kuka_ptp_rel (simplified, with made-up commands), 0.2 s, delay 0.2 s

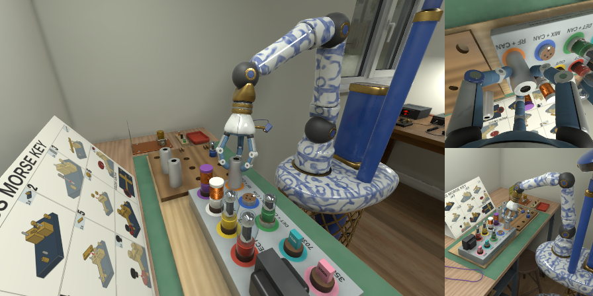R joints -10 4 -7 114 17 52 -60, 464 80 132, 18 24 -96, 57 77 30, 37, tips 0 -21 143, 23 17 145, -24 17 145. Torso joints 577. Base. Camera 704 531 434, -36 -83 -44, -92 39 1

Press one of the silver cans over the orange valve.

PTP_REL {A1 -0.02, A2 -0.10, A3 0.01, A4 0.07, A5 -0.04, A6 0.00, A7 0.06}
GRIP(20.9)
